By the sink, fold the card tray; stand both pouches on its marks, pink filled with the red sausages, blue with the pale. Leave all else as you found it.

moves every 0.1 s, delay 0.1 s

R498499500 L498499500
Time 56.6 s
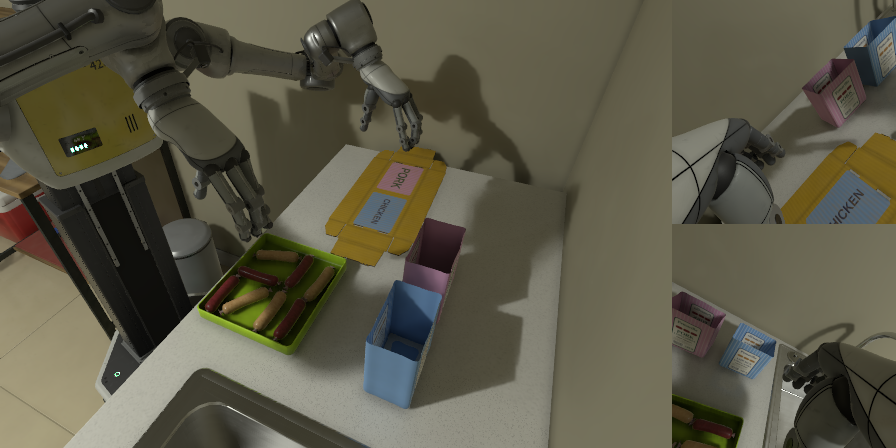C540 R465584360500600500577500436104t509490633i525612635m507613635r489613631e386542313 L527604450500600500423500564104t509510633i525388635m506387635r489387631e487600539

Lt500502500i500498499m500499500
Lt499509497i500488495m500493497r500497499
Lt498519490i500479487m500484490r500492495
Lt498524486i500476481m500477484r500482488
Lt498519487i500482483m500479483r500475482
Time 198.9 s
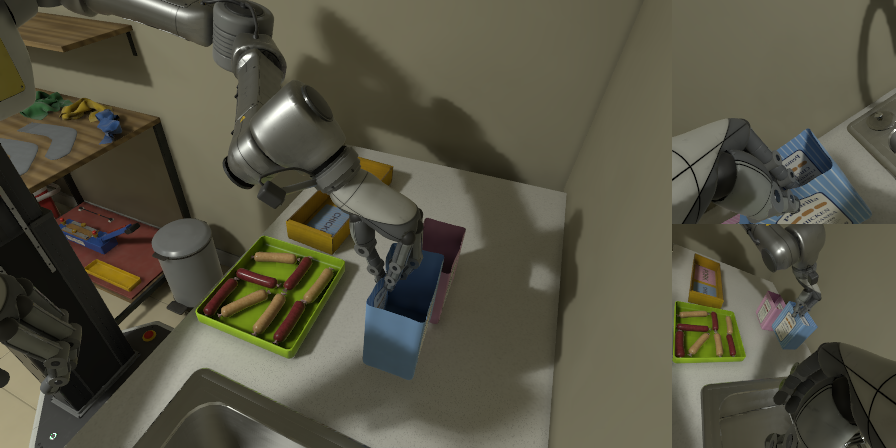C540 R429584300500600500594500535031t515527634i525574636m506574635r489575632e327560263 L518601343510599496408511537000t517458636i526444636m506445637r488448632e459550440

Lt502482494
Lt502482494
Lt502482494
Lt502482494
Lt502482494
Lt502482494
L498499502t502482494
L489499509t502482494e502499509
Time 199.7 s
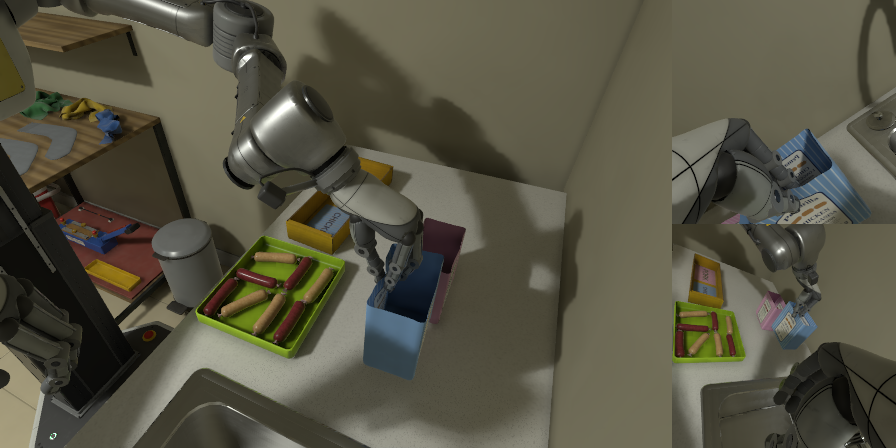C540 R430584300500600500594500535031t515527634i525574636m506574635r489575632e327560263 L518601343510599496408510537000t517458636i526444636m506445637r488448632e459550440

L477499518500501500500t502482494e504501523
L468499526t502482494e504503532
L464499530500502500500t502482494
L465500533t502482494
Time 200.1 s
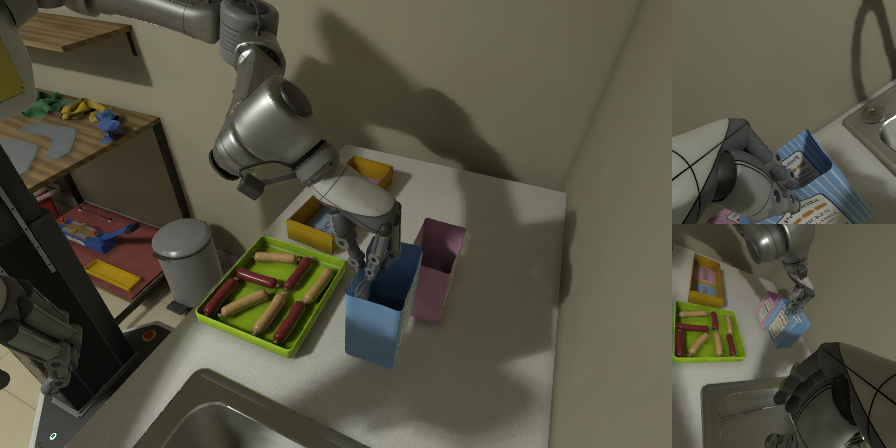C540 R430584300500600500594500535031t515527634i525574636m506574635r489575632e327561263 L510601348510599496408511538000t517458636i526444636m506445637r488448632e461550449

L468500536500502501500t502482494
L476500540t502482494
L483500544500502501500t502482494e498498543
L490500547t502482494e497493544
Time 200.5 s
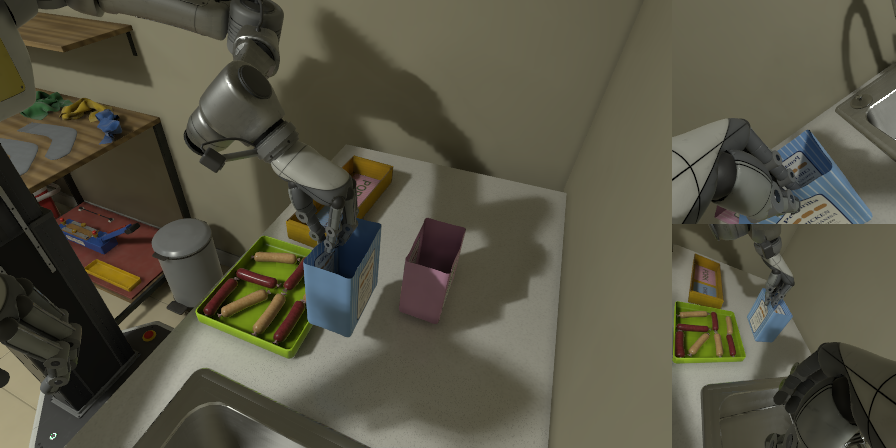C540 R429584300500600500594500535031t515527634i525574636m506574635r489575632e327561263 L497601363510599495409511540000t517458636i526444636m506445637r488448632e460553465

L494500549t502482494
L496500549501501501500t502482494
L496500549501502501500t502482494
L496500548500502500500t502482494
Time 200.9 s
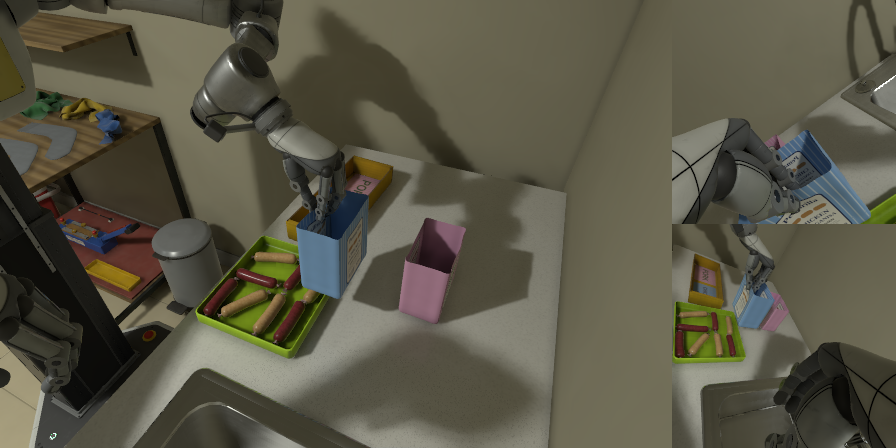C540 R430584300500600500594500535031t515527634i525574636m506574635r489575632e327561263 L494601382510599495410511542000t517458636i526444636m506445637r488448632e458551485

L496500548500502500500t502482494e485488545
L496500548t502482494e484484543
L496499547t502482494e482483542
L495500547500501500500t502482494e480483539
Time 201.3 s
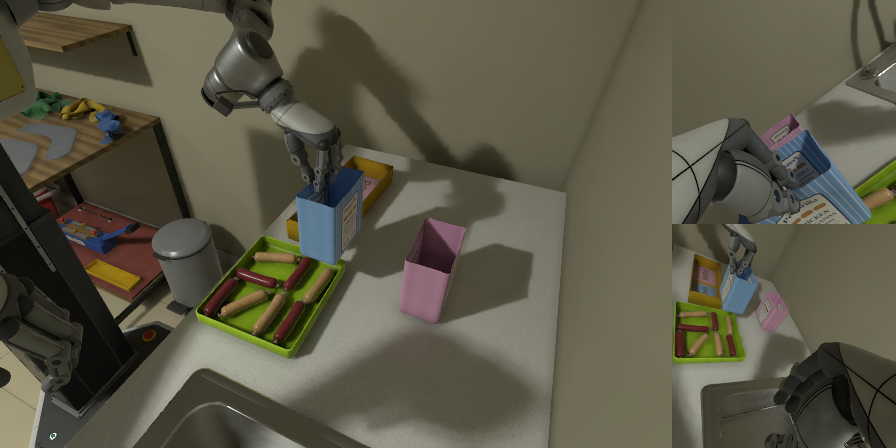C540 R430584301500600500594500535031t515527634i525574636m506574635r489575632e327561263 L493601402510599495411511544000t517458636i526444636m506445637r488448632e451546505

L496500547500502500500t502482494
L496500547500502501500t502482494
L496500546t502482494
L496500541500501500500t502482494
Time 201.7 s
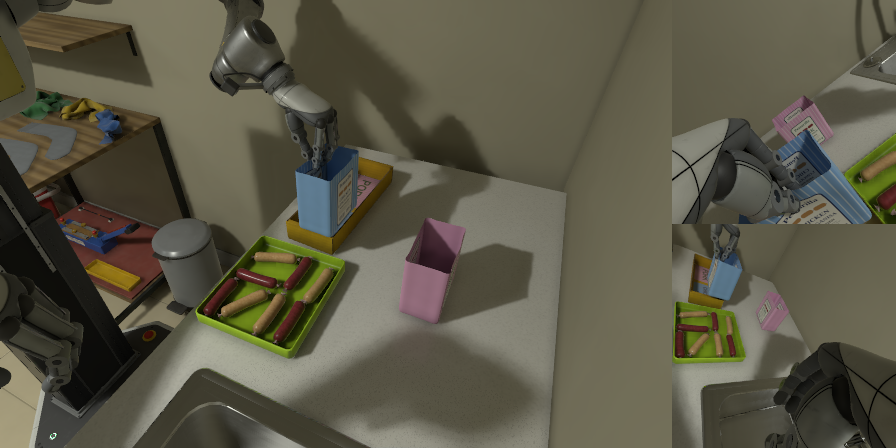C540 R430584301500600500594500535031t515527634i525574636m506574635r489575632e327561263 L491602422510599494412511546000t517458636i526444636m506445637r488448632e441538522

L496499534t502482494
L498499521501501500500t502482494
L499499508t502482494
L499500501t502482494
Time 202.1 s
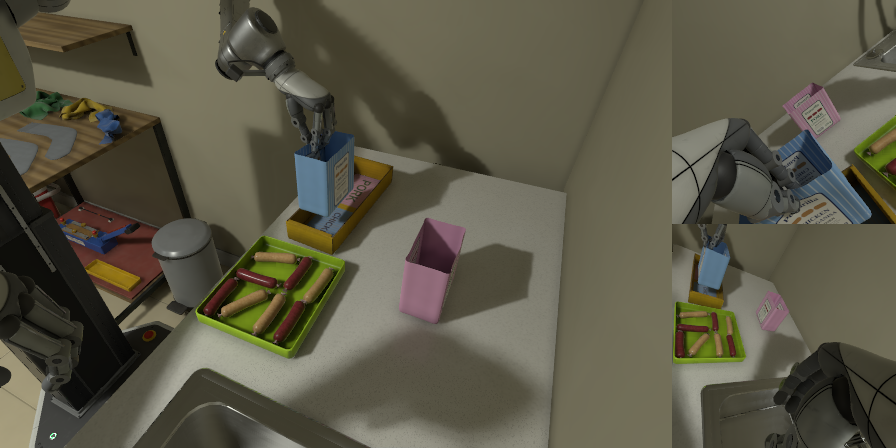C540 R430584301500600500594500535031t515527634i525574636m506574635r489575632e327561263 L490602435510599494413511547000t517458636i526444636m506445637r488448632e432531532

Lt502482494
Lt502482494
Lt502482494
Lt502482494
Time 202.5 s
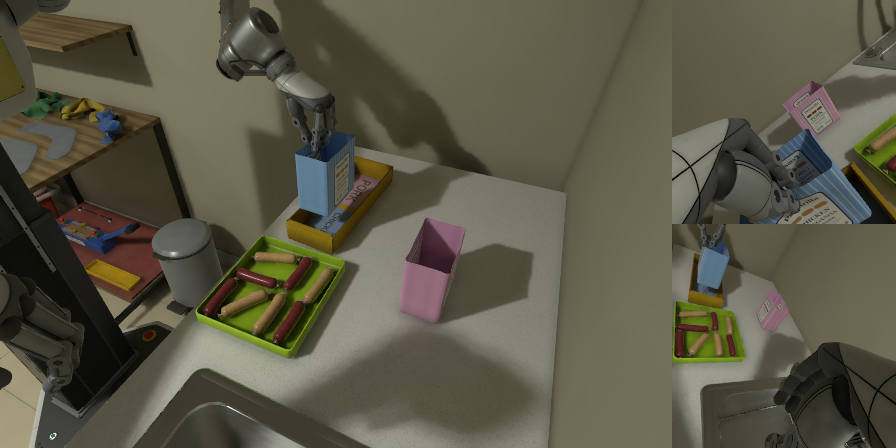C540 R430584301500600500594500535031t515527634i525574636m506574635r489575632e327561263 L490602436509599495413511548000t517458636i526444636m506445637r488448632e432530532

L498499500t502482494
L498499499t502482494
Lt502482494
Lt502482494
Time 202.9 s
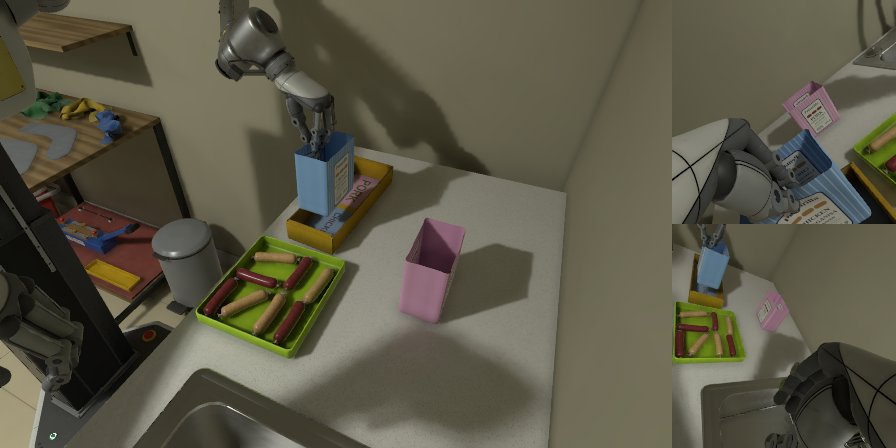C540 R430584301500600500594500535031t515527634i525574636m506574635r489575632e327561263 L489602436509599495413511548000t517458636i526444636m506445637r488448632e432530532

Lt502482494
Lt502482494
Lt502482494
Lt502482494
L499500500t502482494
L498506497t502482494
L497514494500501500500t502482494
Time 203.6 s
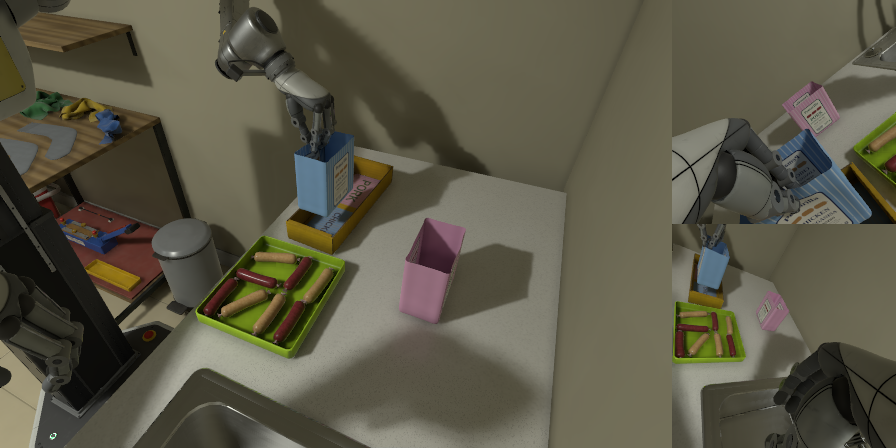C540 R430584301500600500594500535031t515527634i525574636m506574635r489575632e327561263 L489602436509599495413511548000t517458636i526444636m506445637r488448632e432530532

L497520496t502482494
L498523498t502482494
L498525500t502482494
L499525500t502482494e502518495
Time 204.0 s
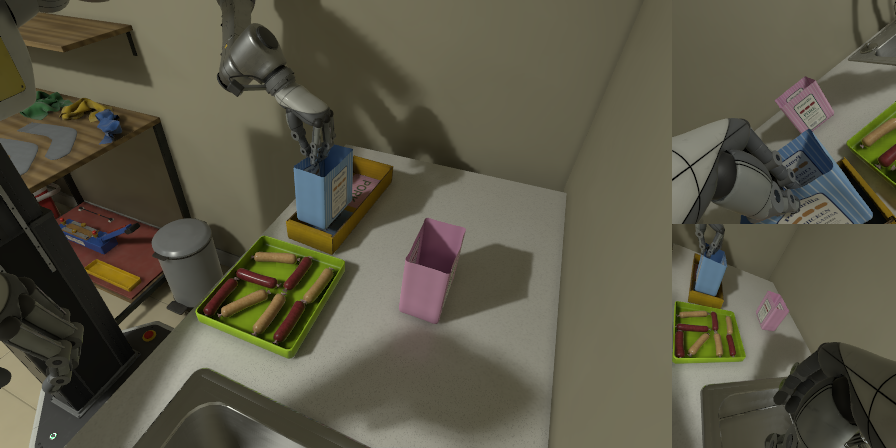C540 R430584301500600500594500535031t515527634i525574636m506574635r489575632e327561263 L489610434509599495413510548000t517458636i526444636m506445637r488448632e433537530

L499521500500500501500t502482494e504511494
L499514500501500503500t502483494m500507496e505507493
L499506500t501489496i498504498m500502497r500496500e504503495
L499502500t500501498i499492501m500493499r500491500e503502496
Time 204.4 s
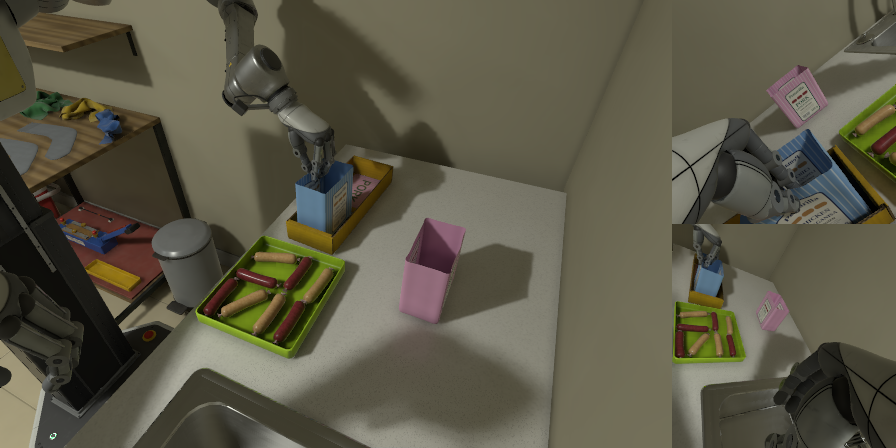C540 R430584301500600499594500535031t515527634i525574636m506574635r489575632e327561263 L489619434507600496413508548000t517458636i526444636m507445637r488448632e434542528

Lt499509499i500488500m500486500r500481502e502502497
Lt498511499i500486500m500488499r500486500
Li500493499
Lt499503500m500498499
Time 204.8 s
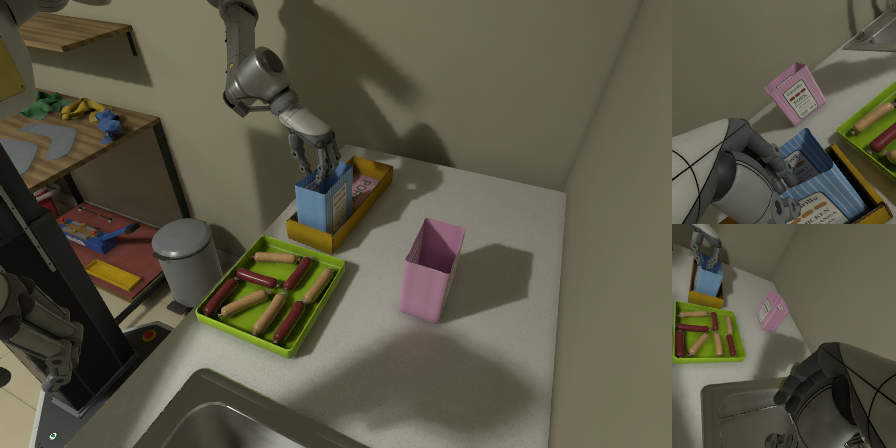C540 R430584301500600500594500535031t515527634i525574636m506574635r489575632e327561263 L489620434506600496413507548016t516465634i525433636m507433636r488432633e434542528

hold
L498496500
L498485500
L500472499
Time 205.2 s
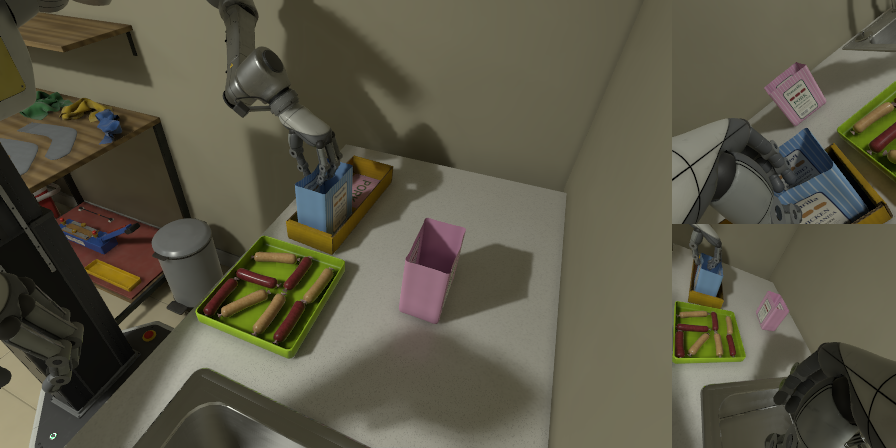C540 R430584301500600500594500535031t515527634i525574636m506574635r489575632e327561263 L489619434506600496413507548021t516468634i525431636m507431635r488430632e434542528

L505464494
L512464487501499500500
L523477474501499501500
L533491464501499502500
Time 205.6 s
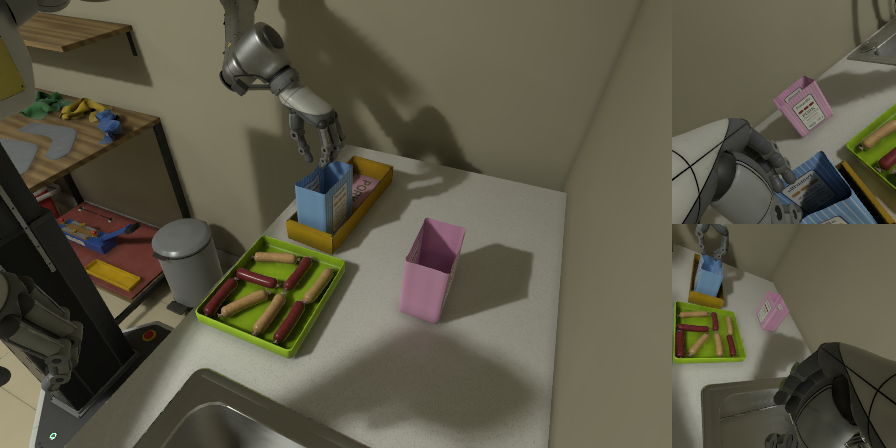C540 R429584301500600499594500535031t515527634i525574636m506574635r489575632e327561263 L491607432506600496413507548021t516468634i525431636m507431635r488430632e436535527

L538500459e532513456
L538501459501499501500
L538500460501498500500
L537500460500498500500
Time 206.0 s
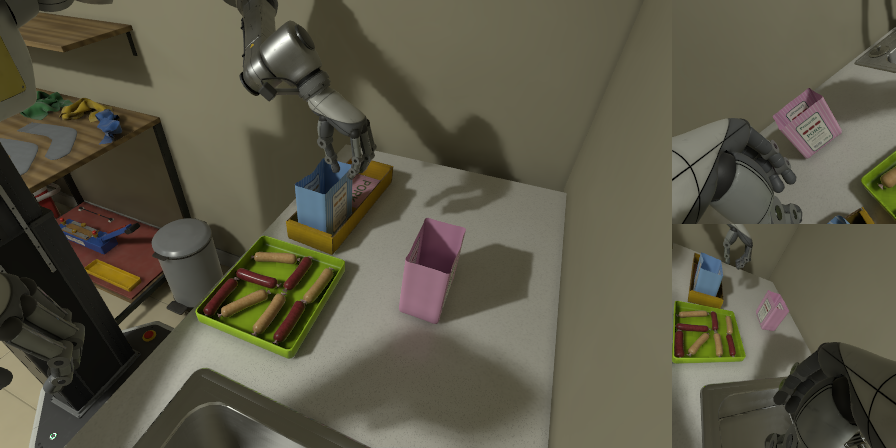C540 R430585301500600499594500535031t515527634i525574636m506574635r489575632e327561263 L505605418504600497412504547021t516468634i525431636m507431635r488430632e449539511

L536501460500499500500t500501500
L537501460501499500500
L538501460501498500500e517505442
L537501461501498500500e514503440
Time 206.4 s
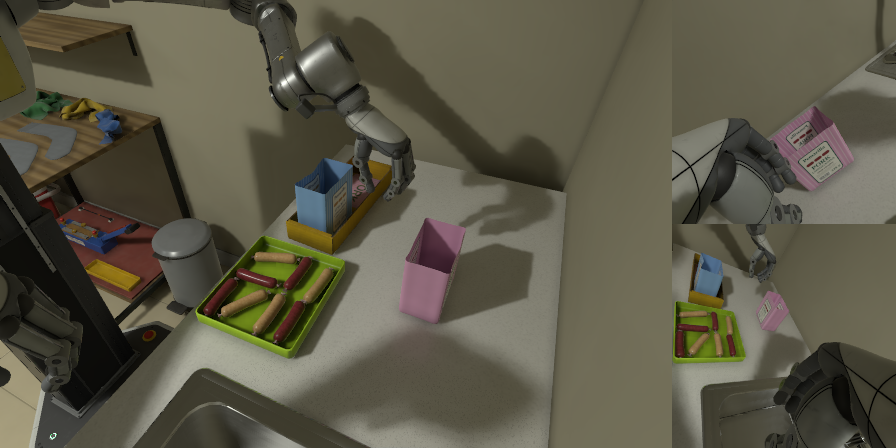C540 R430584301500600499594500535031t515527634i525574636m506574635r489575632e327561263 L523606399501600499411502546021t515468634i525431636m507431635r488430632e458543490

L531501467500499500500e510503446
L522500476500499500500
L512499489
hold
